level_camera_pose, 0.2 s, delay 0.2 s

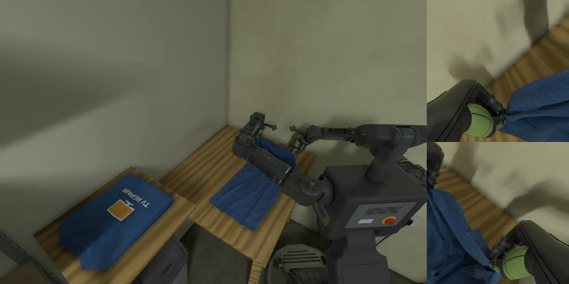R 458 798 947, -29 96 -3, 32 12 94, 0, tips 14 38 125, 22 51 126, 2 52 127, -13 47 121, -28 49 109. L 276 798 1096, -16 99 6, -52 -4 -85, 0, tips 15 -39 125, 21 -53 126, 3 -49 126, -13 -47 121, -28 -49 109. Base. Camera 1745, -1 60 80, 100 2 0
R614699487471596497532512594000t500500500i500500500m500500500r500500500l500500500 L569699524484599506448496415000t500500500i500500500m500500500r500500500l500500500 B500500500

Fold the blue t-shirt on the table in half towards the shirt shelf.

R614699485472596498532511594000t505532485i498482491m502489494 L568699523484599506448497415000t503469485i499521491m502509495 B413547524
